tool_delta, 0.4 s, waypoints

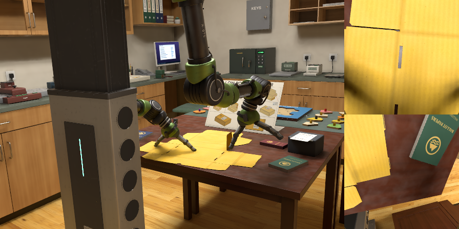R 316 413 1246, 20 95 -26, 85 -30 -43, 126, tips 0 -102 128, 12 103 128, -12 103 128. L -4 501 1507, 19 91 37, 87 2 -50, 126, tips 0 103 127, 12 -103 128, -12 -103 128. Base. Camera 501, -1 21 98, 100 4 0

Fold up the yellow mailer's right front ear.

R460508558498485495500t500499498i500499500m500499500 L491499514502499500500t500493505i500501500m500513509 B500500500
